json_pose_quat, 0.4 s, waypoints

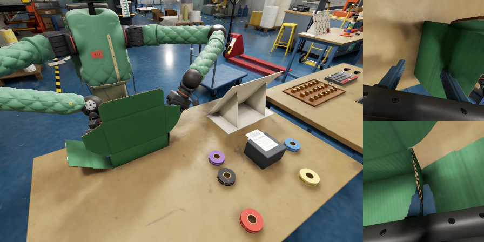R 798 -150 33, 61 1 -79, 2 -100 0, 2. L 761 150 95, 1 -59 -81, 1 -81 59, 70. Base. Camera 1384 -137 611, -68 39 -62, 49 87 1
{"right": {"position": [0.798, -0.150, 0.033], "rotation": [0.002, -0.946, -0.011, -0.323], "gripper": 0.002}, "left": {"position": [0.761, 0.150, 0.095], "rotation": [0.312, 0.950, 0.008, 0.005], "gripper": 0.070}, "base": [0.000, 0.000, 0.000]}

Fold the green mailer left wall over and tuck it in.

{"right": {"position": [0.798, -0.150, 0.029], "rotation": [0.002, -0.945, -0.011, -0.326], "gripper": 0.000}, "left": {"position": [0.761, 0.085, 0.085], "rotation": [0.340, 0.940, 0.009, 0.004], "gripper": 0.074}}
